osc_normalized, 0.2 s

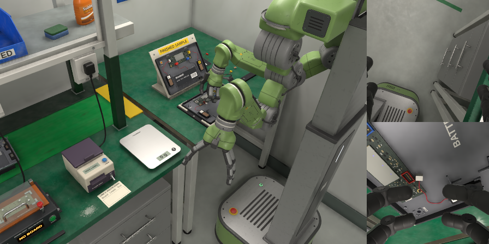R 435 83 817, 13 24 -96, -86 50 1, 31, tips 18 -23 130, 18 23 130, -18 23 131, -18 -23 130. L 58 508 967, -3 38 -93, 93 34 11, 126, tips 18 74 147, 18 -74 147, -18 -74 147, -18 74 147. Base. Camera -350 1060 1746, 52 -55 -65, -71 -71 3

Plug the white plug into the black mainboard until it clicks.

[0.008, -0.017, -0.003, 0.001, -0.009, 0.088, 0.51, 0.000, 0.000, 0.000, 0.000, 0.000, 0.000, 0.000, 0.000, 0.000, 0.000, 0.000, 0.000, 0.000, 0.000, 0.000, 0.000, 0.000, 0.000, -1.00, 0.000, 0.000, 0.000, 0.000, 0.000, 0.000, 0.000, 0.000, 0.000, 0.000, 0.000, 0.000, 0.000, 0.000, 0.000]
